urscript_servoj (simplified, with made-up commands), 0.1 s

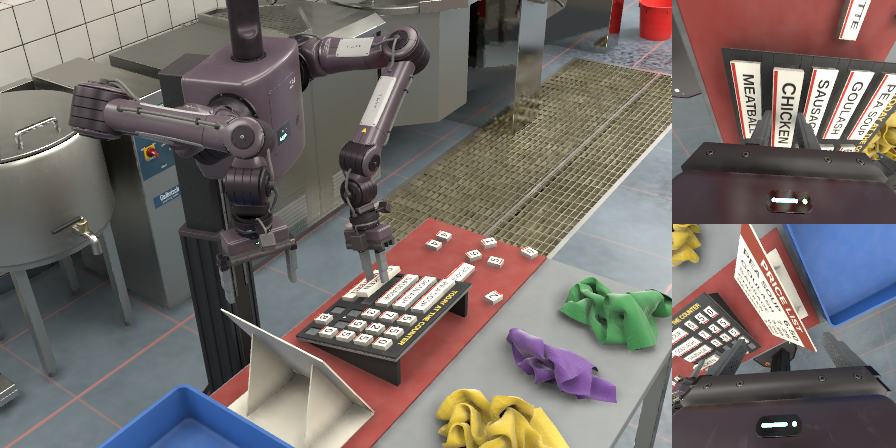R joints 31 127 -29 117 -82 31 -37, 289 -501 318, 0 0 -100, -68 -73 0, 110. L joints 103 -4 -125 107 -42 -17 -92, 375 -107 77, 26 -26 -93, 90 -29 34, 33. Torso joints 782. Base. Camera 852 -1497 1145, -32 78 -53, 94 35 -6
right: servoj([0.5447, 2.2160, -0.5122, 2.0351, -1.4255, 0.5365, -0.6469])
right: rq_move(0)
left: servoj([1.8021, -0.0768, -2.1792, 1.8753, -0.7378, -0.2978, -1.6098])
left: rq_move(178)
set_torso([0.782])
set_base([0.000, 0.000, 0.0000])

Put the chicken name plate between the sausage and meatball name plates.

right: servoj([0.5439, 2.2157, -0.5117, 2.0342, -1.4255, 0.5365, -0.6471])
left: servoj([1.7967, -0.0792, -2.1825, 1.8689, -0.7348, -0.2994, -1.6120])
left: rq_move(199)
set_base([0.000, 0.000, -0.0003])
